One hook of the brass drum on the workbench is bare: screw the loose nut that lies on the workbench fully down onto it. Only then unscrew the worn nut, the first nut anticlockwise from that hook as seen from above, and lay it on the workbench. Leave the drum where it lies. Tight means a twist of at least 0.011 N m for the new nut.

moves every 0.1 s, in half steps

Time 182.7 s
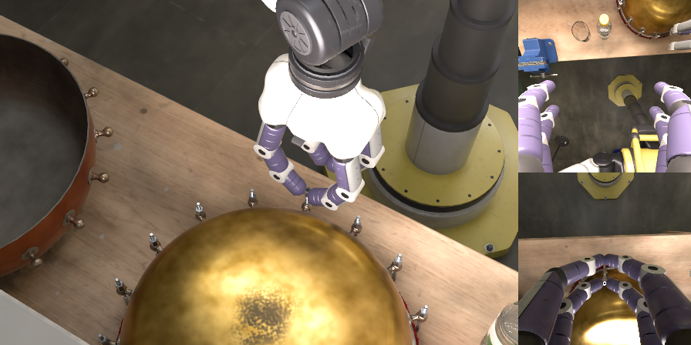C561 R517746388500600499588500453000t530489734i529511734m471515735r471484735e455652488 L608676373500600500419500558202t529617735i529383735m471383735r471617735e721627379

R482500507500426500500r500506498e477526503
R482500504501426501500e482524502
R482500502501428501500e484526499
R483500497501434501500t500505498i500492497m500487495r500512495e487524499
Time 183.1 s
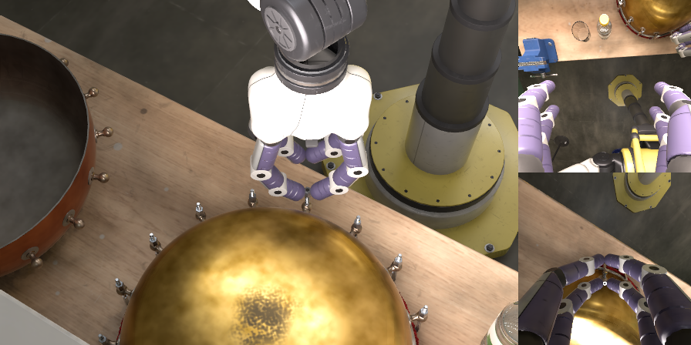C561 R513746389500600500600500508000t530488734i529512733m471516735r471484735e450658489 L608676373500600500419500558202t529617735i529383735m471383735r471617735e721627379

R490498499500460500500t500510496i500484494m500480492r500519492e493514499
R497496500i500486494m500482492r500517492
Rt500502499i500496499m500491496r500509496
Rt500499500i500501500m500495498r500505498
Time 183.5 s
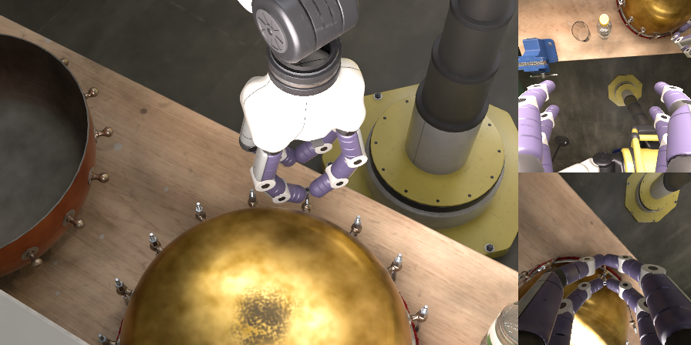C561 R512746389500600500597500526000t530489733i529510733m471515735r471485735e449660489 L608676372500600500419500559202t529617735i529383735m471383735r471617735e721627379

Rt500499500
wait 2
Rt500498500i500502500m500497498r500502498
Rt500492501i500508501m500502499r500497499
Rt500489501i500511501m500506499r500493499
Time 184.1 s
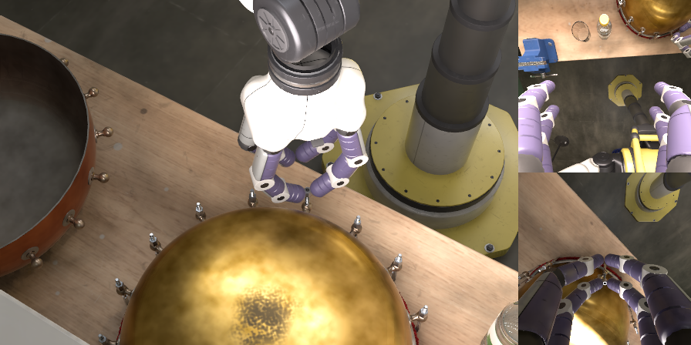C561 R512746389500600500597500525003t530485734i529514733m471517735r471484735e449660489 L608676372500600500419500559202t529617735i529383735m471383735r471617735e721627379

Ri500510501m500506499r500493500
Rm500505500
R500500500500504500500i500502500
R507500501500530500500
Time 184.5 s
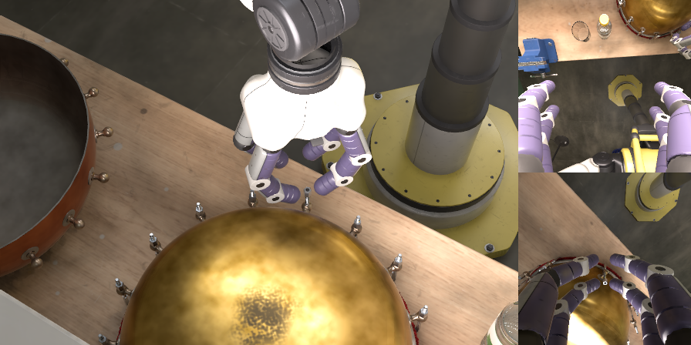C561 R512745389500600500597500524021t530477735i529523734m471523734r471477735e449659489 L608676372500600500419500559202t529617735i529383735m471383735r471617735e721627379

R516502501500558500500e516476498
R520502500500570500500t500501500e521470498
R520500497500574500500e523470497
R518500496500574500500e521476496
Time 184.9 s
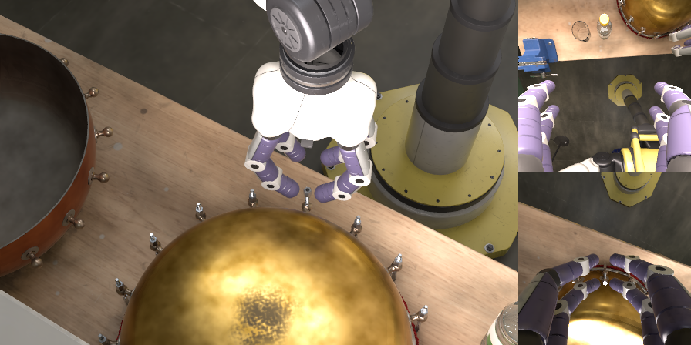C561 R515746389500600500597500475020t530477735i529523734m471523734r471477735e453654489 L608676373500600500419500558202t529617735i529383735m471383735r471617735e721627379

R515500493500572500500e521476496
R517502491500572497500e523478494
R514502489499566499500t500505500i500496500m500495500r500505500e523478494
R507498493500542500500
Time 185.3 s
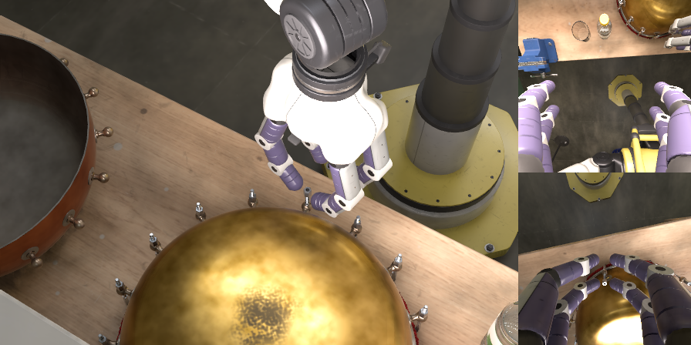C561 R519746387500600500570500428019t530478735i529523734m471522734r471478735e458649487 L608676372500600500419500558202t529617735i529383735m471383735r471617735e721627379

Rt500505500i500496500m500495500r500505500
R500500500t500505500i500496500m500495500r500505500
R500502500499498499500t500505500i500496500m500495500r500505500
Rt500505500i500496500m500499500r500505500
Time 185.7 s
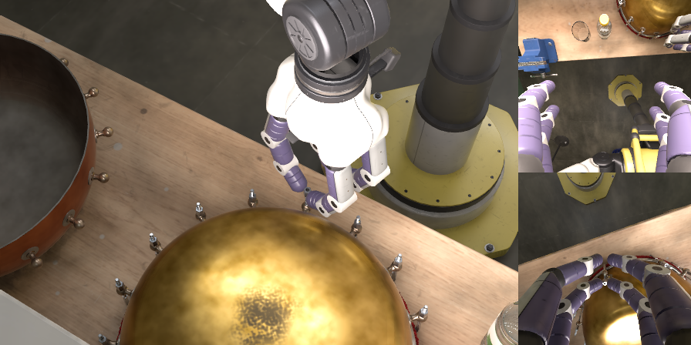C561 R519746387500600500565500424006t530486735i529518734m471517735r471484735e459648487 L608676372500600500419500559202t529617735i529383735m471383735r471617735e721627379

Rt500505500i500496500m500501500r500501500
R500500500t500504500i500496500r500500499
Ri500496500
Ri500495500
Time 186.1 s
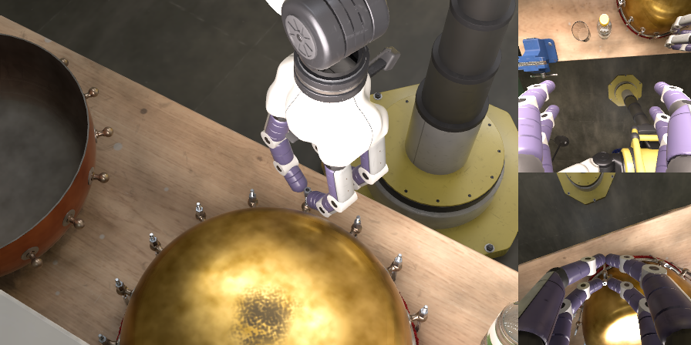C561 R519746387500600500565500424000t530490735i529514735m471518735r471483735e458648487 L608676372500600500419500558202t529617735i529383735m471383735r471617735e721627379

R500500500500494500500i500499499m500498499r500502499
R494500506500468500500t500504498i500496498m500495498r500505498
R487500510500442500500i500497498e479518507
R485500510500428500500m500496499e476522507
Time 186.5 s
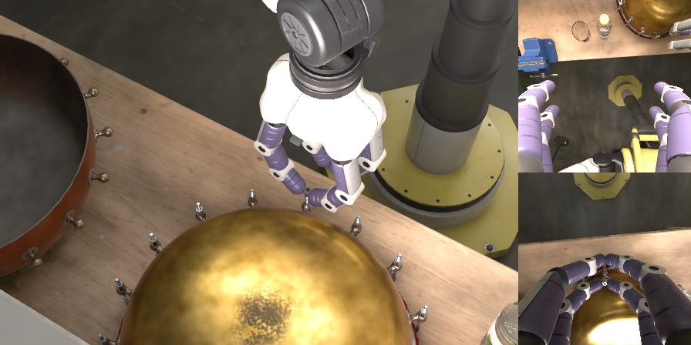C561 R517746388500600500585500447000t530491734i529513734m471516734r471484734e456651488 L608676372500600500419500558202t529617735i529383735m471383735r471617735e721627379

R483498509500428500500t500503499r500505499e477522506
R483500506500428500500e477524506
R483500503501428501500e482526502
R480500500501428501500e484526499
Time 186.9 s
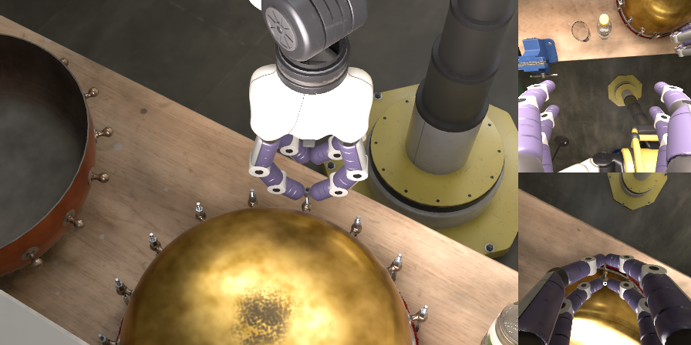C561 R514746389500600500600500500000t530491734i529513734m471517735r471484735e451656489 L608676373500600500419500558202t529617735i529383735m471383735r471617735e721627379

R483500497501432501500e487524499
R489498500501458501500
R497496500500488500500
Rt500502499
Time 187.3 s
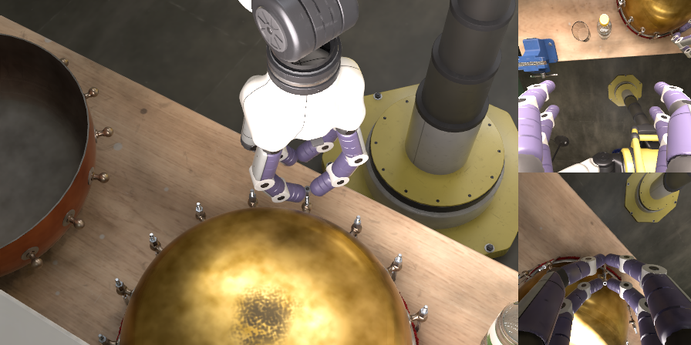C561 R512745389501600500596499526000t530491734i529513734m471517735r471484735e449660489 L608676372500600500419500559202t529617735i529383735m471383735r471617735e721627379

hold
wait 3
Rt500502499i500497499
Rt500498499i500501499m500498499r500501499
Rt500491500i500506500m500503500r500496500
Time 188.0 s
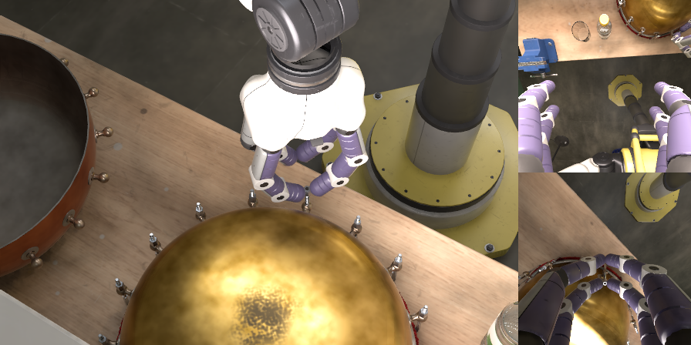C561 R512745389500600500597500525000t530490734i529513734m471517735r471484735e449659489 L608676372500600500419500559202t529617735i529383735m471383735r471617735e721627379

Rt500486500i500510500m500506500r500493500
Ri500509501m500506500r500493500
hold
Rt500499500r500498500
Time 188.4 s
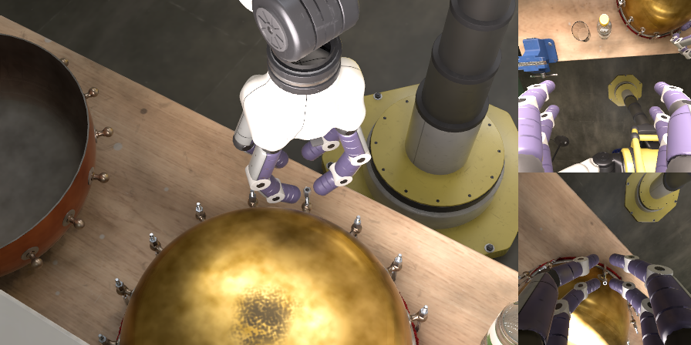C561 R512745389500600500597500525021t530476734i529523735m471523735r471477735e449659489 L608676372500600500419500559202t529617735i529383735m471383735r471617735e721627379

hold
R501500499500504500500
R508500500500530500500
R516502501500558500500e514478500
R518502501500572500500e520468500
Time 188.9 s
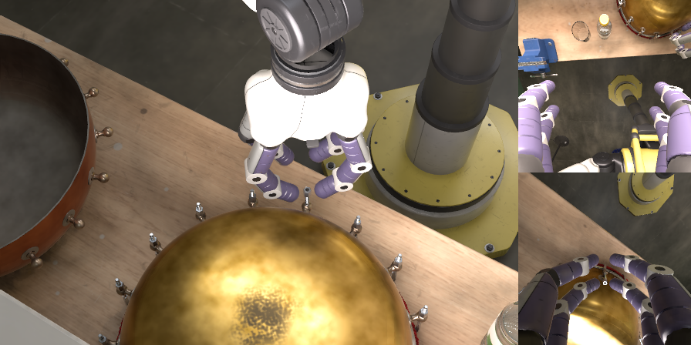C561 R513746389500600500600500503021t530477734i529523735m471523735r471477735e450657489 L608676372500600500419500558202t529617735i529383735m471383735r471617735e721627379

R518498498500572500500
R518500496500574500500
R517502491500574500500e523476494
R515502490500572500500e524474496
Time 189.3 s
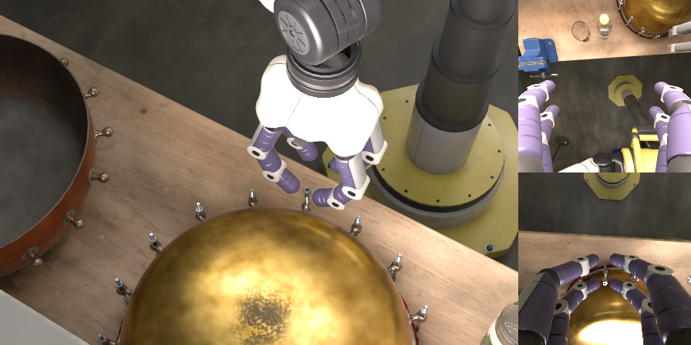C561 R517746388500600500586500448021t530477734i529523735m471523735r471477735e455652488 L608676372500600500419500558202t529617735i529383735m471383735r471617735e721627379

R515500490499564499500t500504500i500495500m500495500r500505500e523476497
R508500494499540499500
R501498499499512499500t500504500i500495500m500495500r500505500
Rt500504500i500495500m500495500r500505500
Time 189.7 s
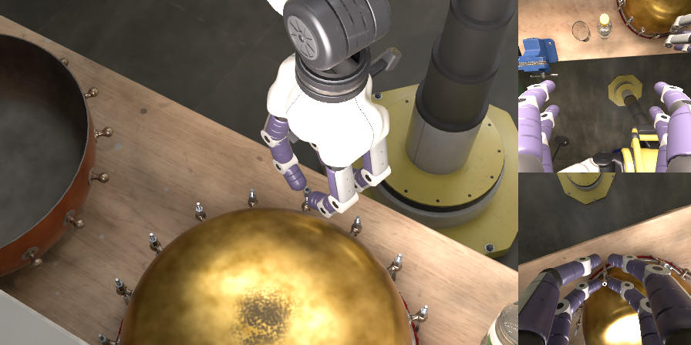C561 R519746387500600500565500424012t530481734i529519735m471519735r471481735e459648487 L608676372500600500419500558202t529617735i529383735m471383735r471617735e721627379

R500500500t500504500i500495500m500495500r500505500
Rt500504500i500495500m500495500r500505500
Rt500504501i500494500m500500499r500501500
Rt500504500i500494500m500500499
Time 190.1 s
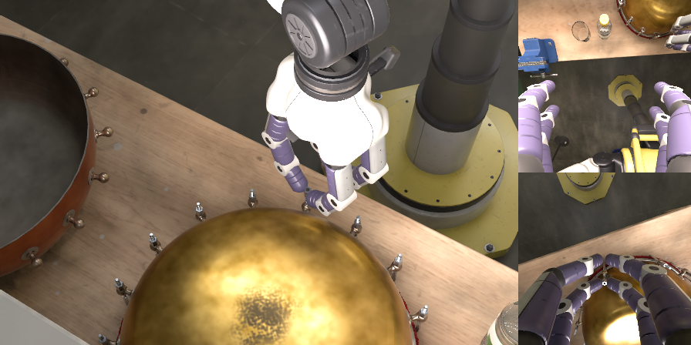C561 R519746387500600499566499425002t530486735i529513735m471516735r471483736e458648488 L608676372500600500419500559202t529617735i529383735m471383735r471617735e721627379

Rt500505500
Rt500502499i500497499m500495499r500506498
R500500500500496500500t500502498i500497497m500494498r500507497
R493500504500470500500m500494498
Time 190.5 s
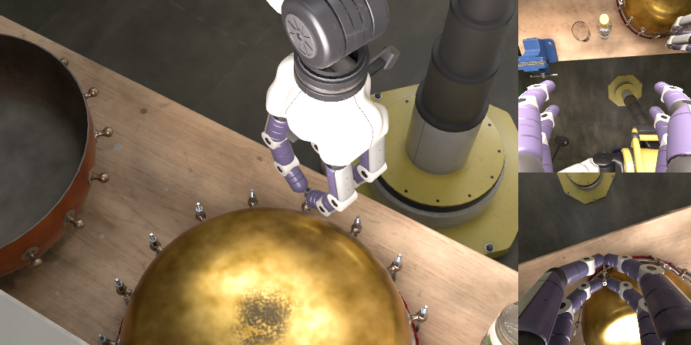C561 R519746387500600499567499425000t530488735i529510735m471516735r471484735e458649488 L608676372500600500419500558202t529617735i529383735m471383735r471617735e721627379

R487500510500442500500t500502499i500497498e479520504
R485500510500428500500r500506498e477522506
R483498509501426501500e479524504
R483500506501428501500e480526500
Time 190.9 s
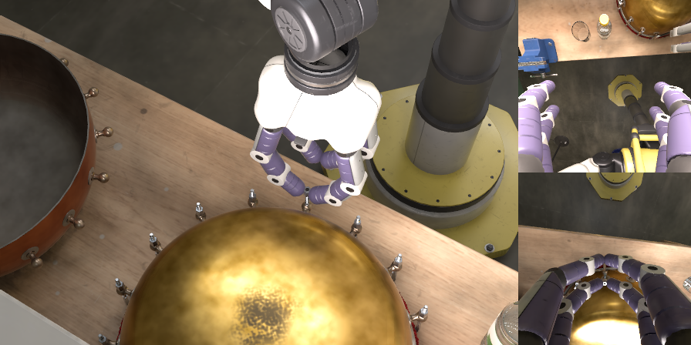C561 R516746389500600499594500467000t530488734i529511734m471516735r471484735e453653489 L608676373500600500419500559202t529617735i529383735m471383735r471617735e721627379

R483502503501428501500e482526502
R482500502500428500500e483526500
R484500499500434500500e487524499
R489498497501460501500
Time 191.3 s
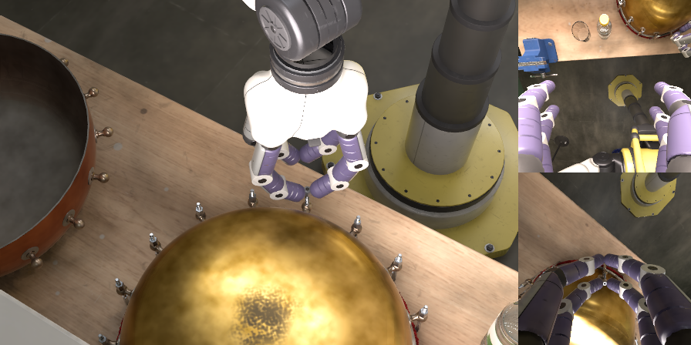C561 R512746389501600499598500521000t530488734i529511734m471516735r471484735e449659490 L608676372500600500419500559202t529617735i529383735m471383735r471617735e721627379

R496498499
R500498500
hold
hold
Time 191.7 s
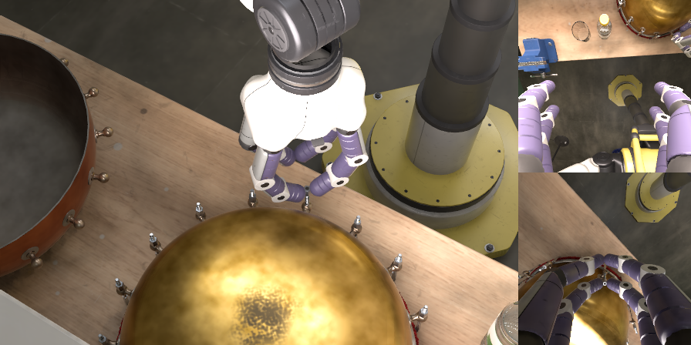C561 R512745389500600500597500526000t530488734i529511734m471516735r471484735e449660489 L608676373500600500419500558202t529617735i529383735m471383735r471617735e721627379

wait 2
Rt500498500i500501500m500498499r500503499
Rt500493500i500507500m500503499r500497499
Rt500490501i500512501m500506500r500493500
Rm500507500r500493500
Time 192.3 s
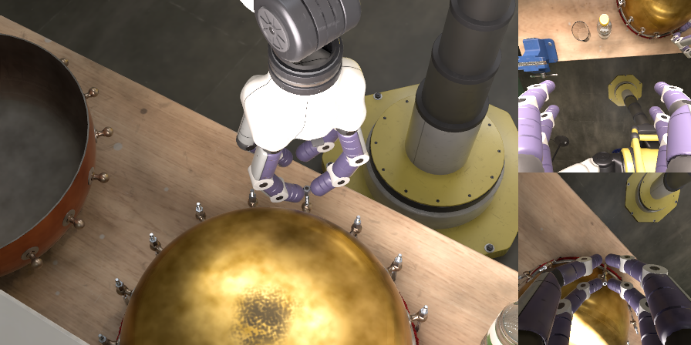C561 R512745389500600500597500526009t530482734i529516734m471519734r471482734e449659489 L608676372500600500419500558202t529617735i529383735m471383735r471617735e721627379

Rt500495500
Rm500502500
hold
R501500499500504500500
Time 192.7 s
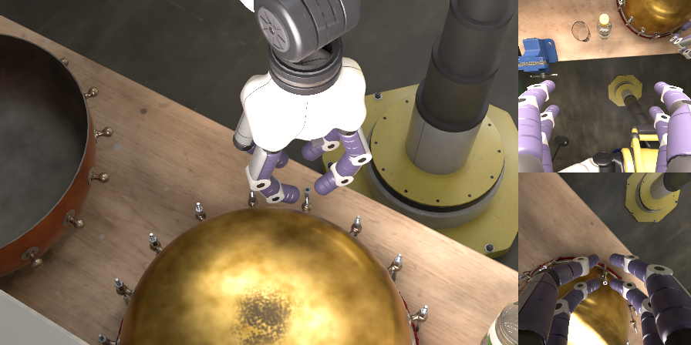C561 R512745389500600500597500525020t530477734i529523735m471523735r471477735e449659489 L608676372500600500419500558202t529617735i529383735m471383735r471617735e721627379

R507500501500530500500
R516502501500558500500e511480500
R520502500500574500500e517472500
R520498497500572500500e520472500
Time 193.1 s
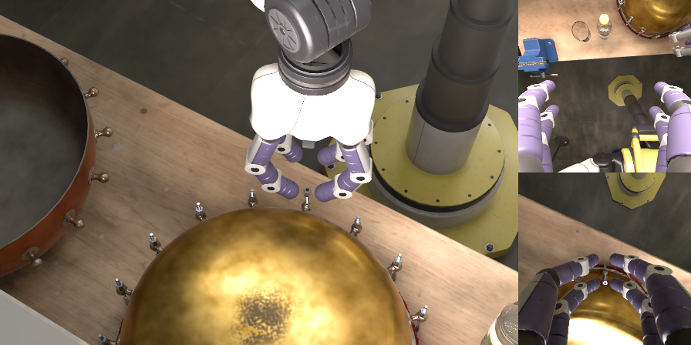C561 R515746389500600500598500482020t530477734i529523735m471523735r471477735e452656489 L608676373500600500419500558202t529617735i529383735m471383735r471617735e721627379

R517500497500572500500e520476497
R515500493499572499500e520474497
R515500490499574499500e521476496
R514502489499568499500t500505500i500494499m500495500r500506499e523478494
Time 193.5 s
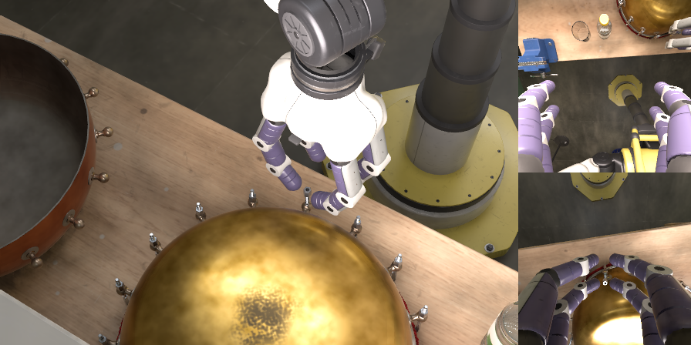C561 R518746387500600500574500432020t530477734i529523735m471523735r471477735e457650488 L608676373500600500419500559202t529617735i529383735m471383735r471617735e721627379

R508502491500540500500
Rt500505500i500494500m500495500r500506500
R501500501499500499500t500505500i500495500m500495500r500504500
Ri500496500m500495500r500504500
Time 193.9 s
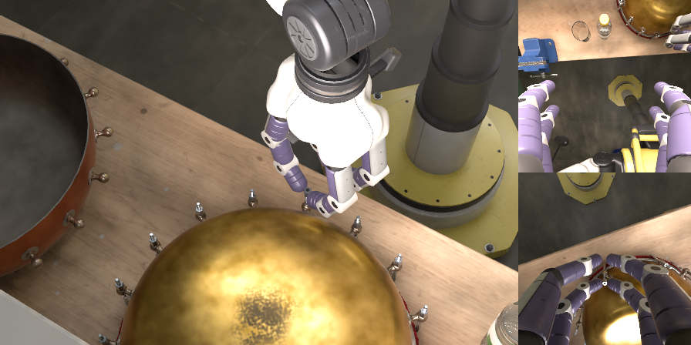C561 R519746387500600500565500424006t530484734i529515735m471517735r471483735e459648487 L608676372500600500419500558202t529617735i529383735m471383735r471617735e721627379

Rt500505500i500495500m500495500r500505500
R500500500t500505500i500495500m500500499r500501500
Rt500505500i500495500m500500499r500500499
Rt500500499i500498499m500496498r500504498
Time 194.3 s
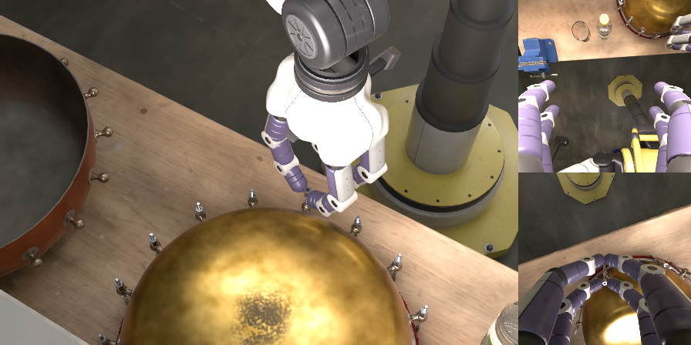C561 R519746387500600500565500424000t530489735i529511735m471517735r471483735e458648487 L608676372500600500419500558202t529617735i529383735m471383735r471617735e721627379

Rt500501499i500497498m500493498r500507498
R499500501500494500500
R493500504500468500500t500504498i500495497m500491497r500509497
R489500509500442500500t500501499i500498499m500494498r500506498e479522504
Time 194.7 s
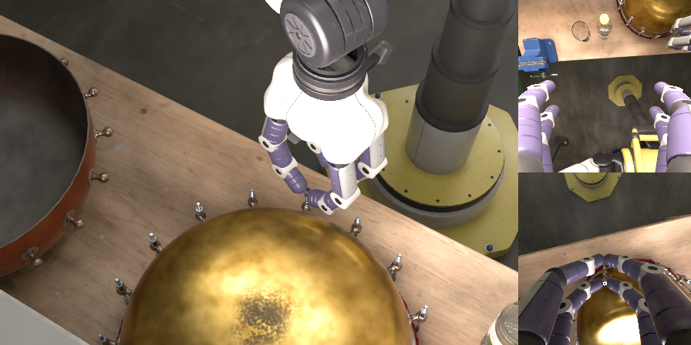C561 R518746387500600500577500436000t530488734i529511734m471516735r471484735e457650488 L608676373500600500419500558202t529617735i529383735m471383735r471617735e721627379

R485500510500428500500i500498499e476524507
R483498509500426500500t500501500e477524506
R483500506501428501500e480524503
R480500503501426501500e482524502
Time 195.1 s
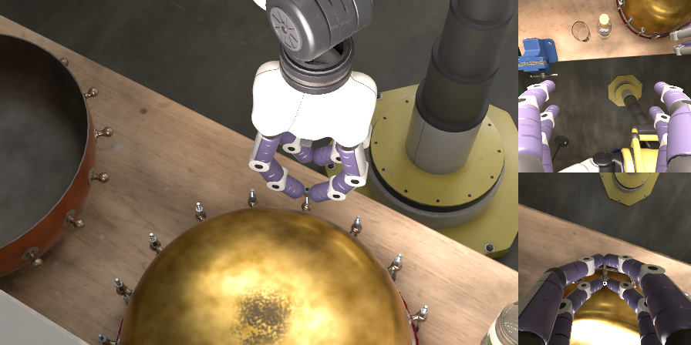C561 R514746389500600499599500487000t530488734i529511734m471516735r471484735e452655489 L608676372500600500419500558202t529617735i529383735m471383735r471617735e721627379

R482500502501428501500e483526500
R483500500501434501500e487524499
R490500499500458500500e494514497
R496498499
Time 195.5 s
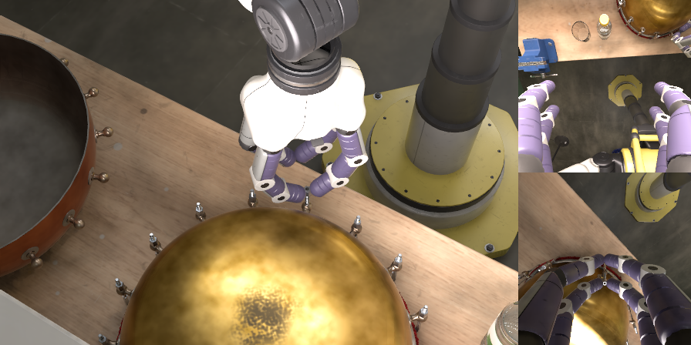C561 R512746389501600500596499527000t530488734i529511734m471516735r471484735e449660489 L608676372500600500419500559202t529617735i529383735m471383735r471617735e721627379

hold
R500498500
hold
hold
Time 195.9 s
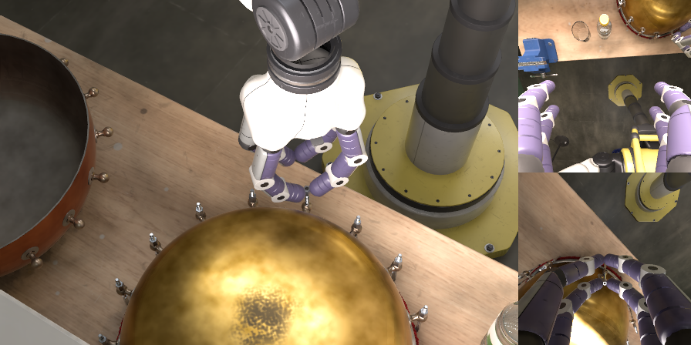C561 R512745389500600500597500526000t530488734i529511734m471516735r471484735e449660489 L608676372500600500419500558202t529617735i529383735m471383735r471617735e721627379

hold
Rt500498500i500501500m500497499r500503499
Rt500493500i500507500m500503499r500497499
Rt500490501i500511501m500507500r500493500
Ri500511501m500507500r500493500
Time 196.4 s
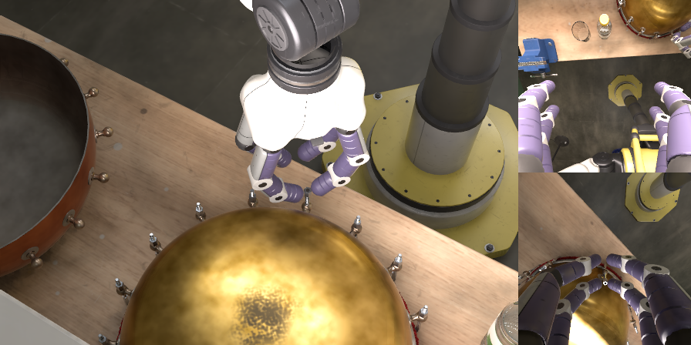C561 R512745389500600500597500526013t530480735i529519734m471520734r471480735e449660489 L608676372500600500419500558202t529617735i529383735m471383735r471617735e721627379

hold
Rt500498500m500502500r500498500
hold
R500500500500504500500
R507502501500530500500
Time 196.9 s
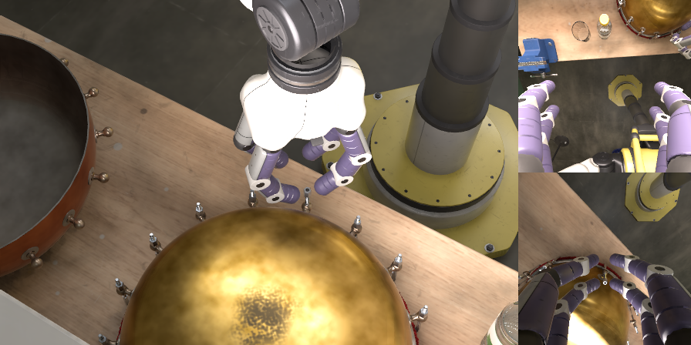C561 R512745389500600500597500524021t530477735i529523735m471523735r471477735e449660489 L608676372500600500419500558202t529617735i529383735m471383735r471617735e721627379

R516502501500558500500e516478498
R520500500500572500500e520472497
R520498497500574500500e521472496
R518502496500572500500e521474496
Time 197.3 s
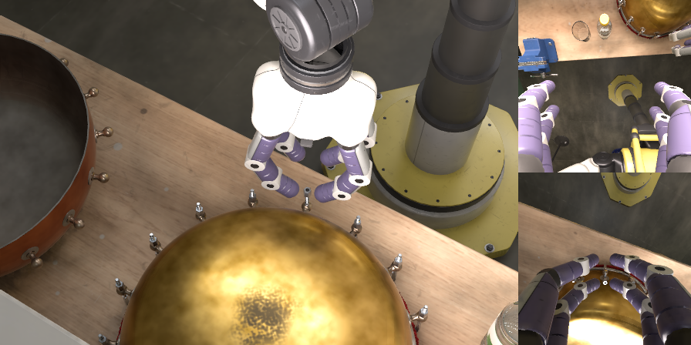C561 R515745389500600500597500475021t530477735i529523735m471523735r471477735e453654489 L608676373500600500419500558202t529617735i529383735m471383735r471617735e721627379

R518502493500572500500e523476494
R515500490500572500500e524476496
R513500490499566499500t500506500i500494500m500495500r500506500e521478496
R507500493499542499500e511488500
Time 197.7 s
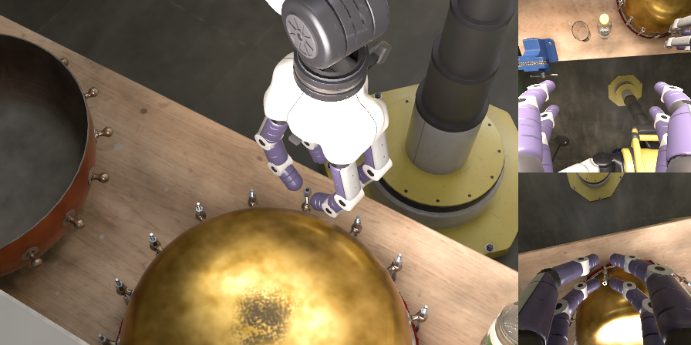C561 R518746387499600500570501428019t530478735i529522735m471523735r471478735e458649487 L608676372500600500419500558202t529617735i529383735m471383735r471617735e721627379

Rt500506500m500495500r500506500e501496501
Rt500506500i500494500m500495500r500506500
Rt500506500i500494500m500495500r500506500
Rt500506500i500494500m500495500r500502500
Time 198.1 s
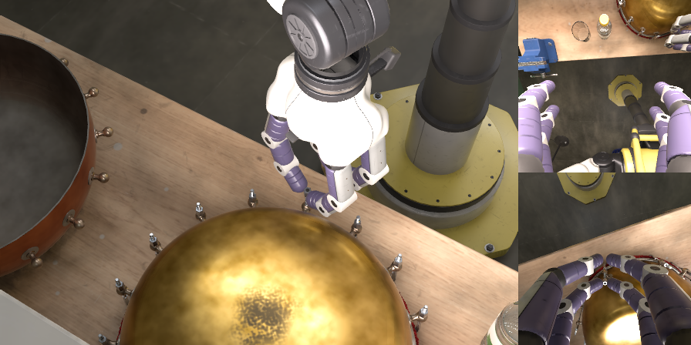C561 R519746387500600500566500424002t530487735i529515735m471517735r471484736e458648487 L608676373500600500419500559202t529617735i529383735m471383735r471617735e721627379

R500500500500500500500t500504500i500494500m500500499r500501499
Rt500503498i500496498m500494497r500508497
R499502501500494500500t500506496i500490495m500488495r500515494
R494500506500468500500t500502498i500497497m500494498r500507497
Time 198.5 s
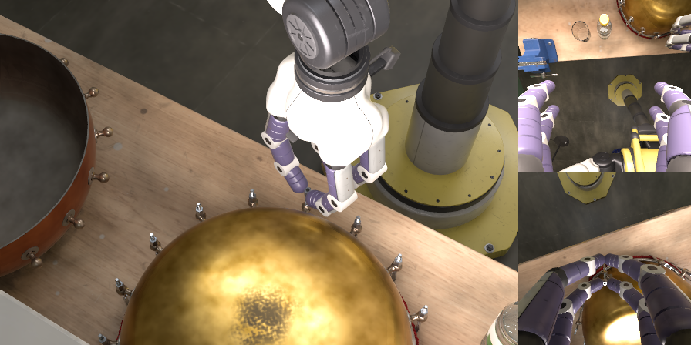C561 R519746387500600500567500425000t530489734i529511734m471516735r471485735e458649487 L608676372500600500419500558202t529617735i529383735m471383735r471617735e721627379

R489500509500442500500i500498499r500506498e479522504
R485500510501430499500e476524507
R483500509500426500500e477524506
R483500506500428500500e479526502
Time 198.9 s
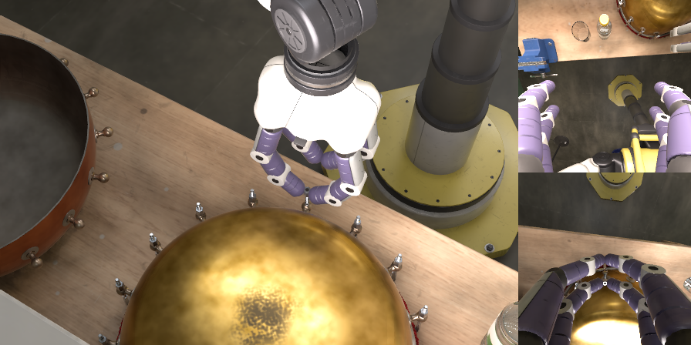C561 R516746389500600499594500467000t530489734i529512734m471516735r471485735e453654489 L608676372500600500419500558202t529617735i529383735m471383735r471617735e721627379

R482500502501428501500e483526500
R482500499501426501500e484526499
R483502500501432501500e487524499
R490498499500458500500e493512499
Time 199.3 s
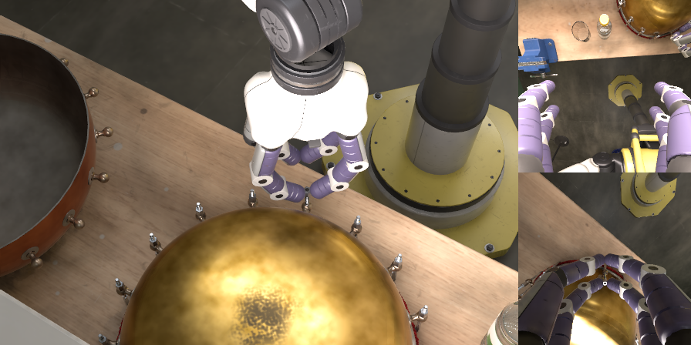C561 R512746389500600500598500520000t530489734i529512734m471516735r471485735e449659489 L608676372500600500419500558202t529617735i529383735m471383735r471617735e721627379

R497496500
hold
hold
hold
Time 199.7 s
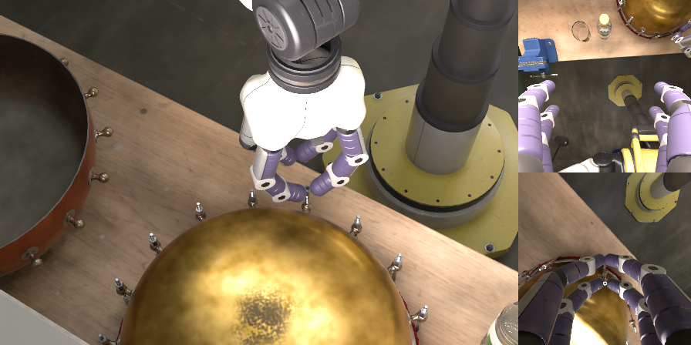C561 R512745389500600500597500526000t530489734i529512734m471516735r471485735e449660489 L608676372500600500419500558202t529617735i529383735m471383735r471617735e721627379

Rt500500499i500499499m500496499r500505498
Rt500495500i500504499m500500499r500500498
Rt500490500i500509500m500505499r500494499
Rt500489501i500511501m500506500r500492500
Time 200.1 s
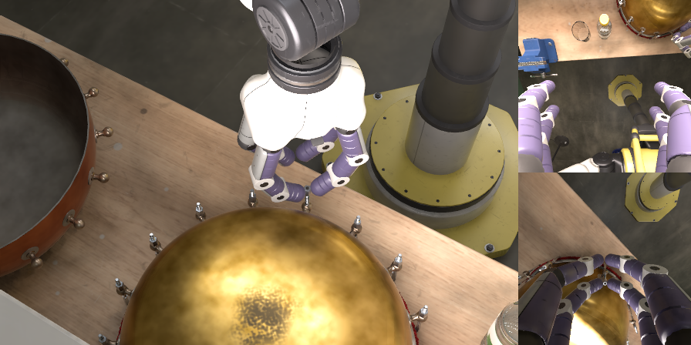C561 R512745389500600500597500526005t530484734i529515733m471518734r471483734e449660489 L608676372500600500419500559202t529617735i529383735m471383735r471617735e721627379

Ri500508501m500506500r500492500
Rr500496500
R503500500500516500500m500501500r500499500
R511502500500546500500
